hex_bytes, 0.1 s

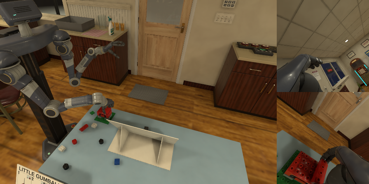R -222 859 875, -2 100 1, 36 0 93, 58, tips 16 11 125, 24 83 125, 6 84 125, -10 43 56, -22 42 51. L -130 507 1182, 92 38 -7, -37 93 3, 96, tips 15 12 123, 21 -106 124, 4 -106 125, -13 -107 122, -28 -104 102. Base. Camera 955, 2 61 79, 100 -3 0

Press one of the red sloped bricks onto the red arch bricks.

7FF80180F8117F57E48DB800800800800800800800800800800800800800800800800800800800800800000800800800800800800800800800800800800800800800800800800
